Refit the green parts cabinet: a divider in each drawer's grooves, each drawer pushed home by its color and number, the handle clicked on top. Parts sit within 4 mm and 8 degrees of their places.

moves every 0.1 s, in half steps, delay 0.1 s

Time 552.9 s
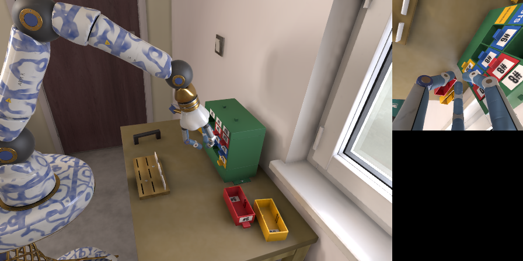C533 R509622406532594511590466529015t500485647i513510647m487508647e415529391

R410500471
R418500473i500499500
R435500478
R454500484
R477502492
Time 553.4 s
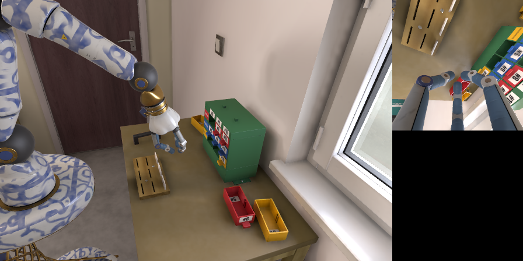C533 R490622400532594512590466529015t500485647i513508647m487508647e399523384

hold
hold
R500500500
hold
B506500500
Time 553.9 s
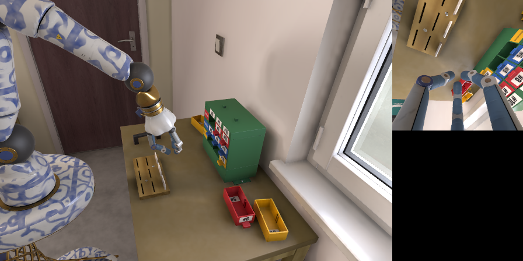C533 R490622400531594511590467529015t500485647i513508647m487508647e399523384

B515500500
B526500499
B534499499
B539499499
B539500499
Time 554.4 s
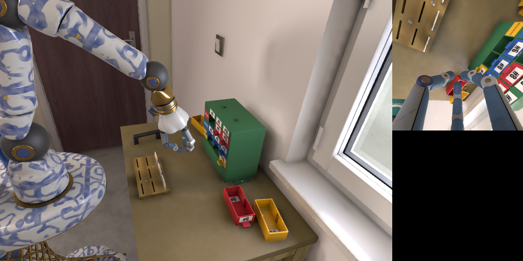C533 R503622404531594511590467529015t500485647i513508647m487508647e412523388

B536500499
B529500499
B519499500
B509500500
hold
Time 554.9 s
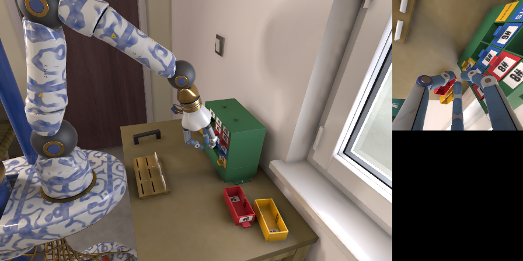C533 R516622407531594511590467528015t500485647i513508647m487508647e425523392

hold
hold
hold
R483510495498500505500t500498500i502501500m499501500
R461524489497500512500
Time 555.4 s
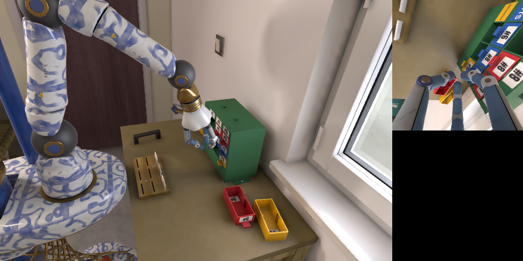C533 R514623407530595511590468529015t500484647i513508647m487508647e424523392

R439538484495500517500
R425546478493500521500
R416550476491498525500
R415552476491498525500
R418556477491500525500
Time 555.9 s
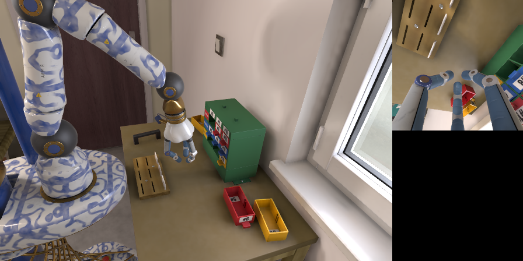C533 R492636401510599504595489531018t500483647i515509647m486508647e422523391

R426558479492500523500
R454560486495500515500
R478558495497500507500
R492548499498500504500
R498534499
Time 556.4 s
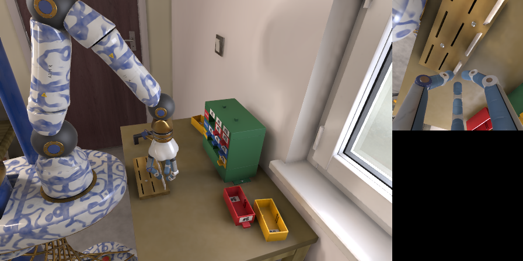C533 R483651398500600501595500531018t500483647i515509647m486508647e430525394

R501520498
R500508500
R500502500
hold
hold
R499500502t500505500i496497500m505497500
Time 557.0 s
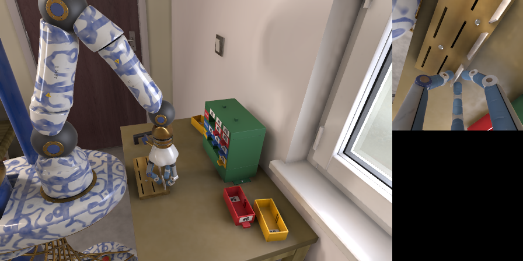C533 R483653398500600501595500531018t500483647i515509647m486508647e432525395

hold
R497500501t500505500i495497500
Rt500505500i495497500m505497500
Rt500505500i495497500m505497500
R500496500t500501500i495497500m505497500
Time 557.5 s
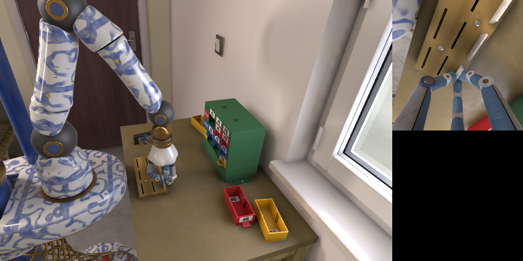C533 R482653398500600501595499531005t500489647i509506648m492505648e432525395

R500478500i494497499m500499499
R503456499t500506497i495496496m506496496
R513434495501508498500t500513494i489493492m512492492
R530424487501520498500t500518491i484490488m519488487
R560448472501538498500t500517490i483489487m519488486
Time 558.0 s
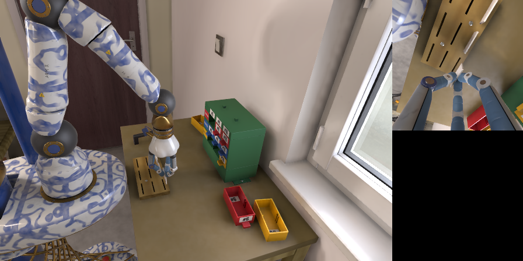C533 R487638397502600502598498521000t500491647i506504646m495504646e423523391

R589480461501556498500t500516491m518488487
R607498455503566499500i483489487
R605500454503568497500m517488487
R603500454504568495500
R603502454502566495500
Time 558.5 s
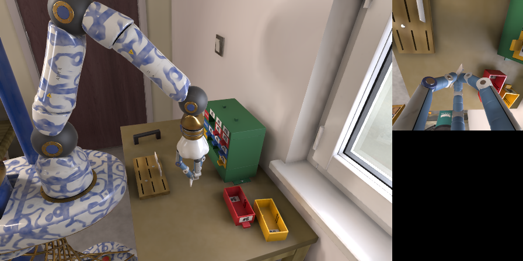C533 R514637385504600503593497463000t500491647i506504646m495504646e441528394

R608502453504566495500
R606502453504568495500
R606502453507568494500
R605502454507566494500
R604502452506566496500
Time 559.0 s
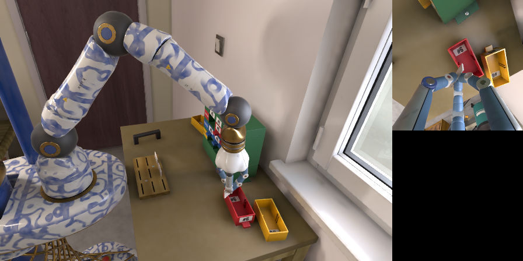C533 R541638372509600503555498416000t500491647i506504646m495504646e462541395

R603502454506566496500m516487487
R597504457507562494500
R587510462507554494500m518488486
R554520476506534496500
R525528489503516497500
